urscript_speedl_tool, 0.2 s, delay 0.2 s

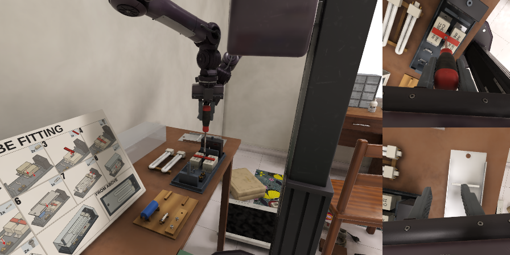R 51 302 984, -41 91 7, 15 0 99, 46. L 61 245 774, 0 100 0, 100 0 3, 29. Base. Camera 454, 1 35 94, 100 -2 0

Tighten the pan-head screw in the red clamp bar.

speedl(in_tool([0.000, 0.000, 0.000, 0.00, 0.00, 0.00]), a=5) # right
rq_move(149) # right
speedl(in_tool([0.000, 0.003, -0.001, -0.01, -0.01, -1.97]), a=5) # left
rq_move(209) # left
set_base([0.000, 0.000, 0.00])
